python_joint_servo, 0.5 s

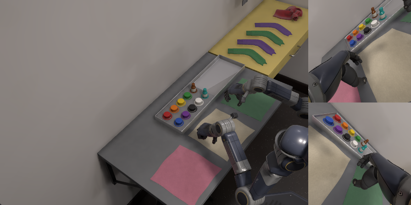R joints 31 26 -53 107 1 -87 24, 508 -150 896, 5 -8 -99, 100 1 5, 46, tips 15 16 124, 24 77 125, 7 77 125, -10 40 66, -22 39 59. L joints 38 25 -61 106 12 -81 24, 491 111 867, -1 -5 -100, -99 13 0, 50, tips 15 -14 125, 24 -79 126, 6 -79 125, -10 -40 66, -21 -39 60. Torso joints 582. Base. Camera -64 961 2207, 51 -47 -72, -76 -65 -11
right.servo_j([0.545, 0.454, -0.927, 1.871, 0.014, -1.524, 0.420])
right.gripper.move(0.046)
right.move_thumb(0.015, 0.016, 0.124)
right.move_index(0.024, 0.077, 0.125)
right.move_middle(0.007, 0.077, 0.125)
right.move_ring(-0.010, 0.040, 0.066)
right.move_little(-0.022, 0.039, 0.059)
left.servo_j([0.665, 0.438, -1.072, 1.842, 0.208, -1.414, 0.419])
left.gripper.move(0.050)
left.move_thumb(0.015, -0.014, 0.125)
left.move_index(0.024, -0.079, 0.126)
left.move_middle(0.006, -0.079, 0.125)
left.move_ring(-0.010, -0.040, 0.066)
left.move_little(-0.021, -0.039, 0.060)
torso.move(0.582)
base.move(0.000, 0.000, 0.000)

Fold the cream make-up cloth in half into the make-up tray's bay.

right.servo_j([0.631, 0.409, -1.086, 1.881, 0.091, -1.469, 0.538])
right.gripper.move(0.047)
right.move_little(-0.021, 0.039, 0.058)
left.servo_j([0.664, 0.440, -1.071, 1.843, 0.209, -1.416, 0.420])
left.move_ring(-0.010, -0.040, 0.065)
